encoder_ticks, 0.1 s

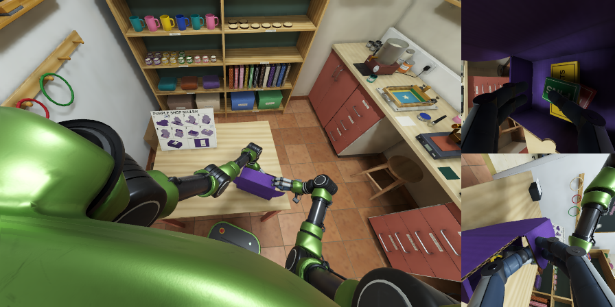R joints 9 0 90 32 -99 -100, 434 -86 1020, -9 95 -29, 2 29 96, 0, tips 0 -9 143, 12 3 144, -12 11 145. L joints -17 25 44 5 -80 -90, 485 -19 876, -32 -64 -70, 6 72 -69, 31, tips 0 24 145, 12 -24 147, -12 -24 147. Torso joints 823. Base. Camera 91 24 1812, 47 19 -86, 38 -93 0
2146,2047,3074,2411,919,916,0,0,-9,143,12,3,144,-12,11,145,1853,2330,2545,2108,1141,1030,31,0,24,145,12,-24,147,-12,-24,147,823,0,0,2048

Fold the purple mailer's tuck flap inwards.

2152,2043,3046,2415,884,1012,0,0,10,132,12,-16,134,-12,-8,136,1853,2336,2519,2107,1159,1027,64,0,57,146,12,-24,147,-12,-24,147,821,0,0,2048
